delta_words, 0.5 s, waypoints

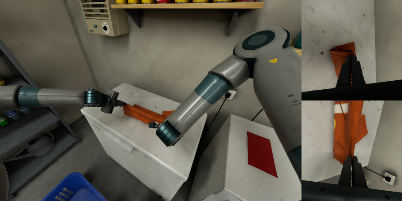R 151 504 371, 35 70 62, 34 -71 62, 4. L -184 505 556, 34 71 62, 33 -71 62, 3. Base. Head 9 40. Camera 631, 0 65 76, 100 0 0

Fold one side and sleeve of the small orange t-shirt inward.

R left 24 down 56 near 43 tipaway 0 close 2 L left 24 down 56 near 43 close 1 B500500500 E500500
